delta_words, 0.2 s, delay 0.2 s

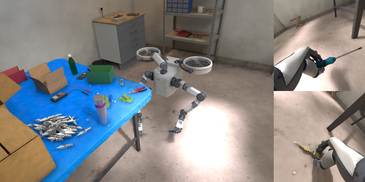R -73 1641 1503, 1 100 0, -5 0 -100, 32, tips 15 23 124, 23 70 125, 6 70 125, -10 41 66, -21 39 60. L 295 1490 1376, -33 94 -4, 27 14 95, 21, tips 15 -27 124, 21 -63 125, 4 -63 126, -12 -59 122, -27 -60 109. Camera 1658, -4 56 82, 100 8 0

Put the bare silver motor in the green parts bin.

R right 0 close 12t500507500i500493500m500493500r500500500l500500500 L right 0 tipaway 0 close 15t503476492i499516494m500504499r500503499l500500500
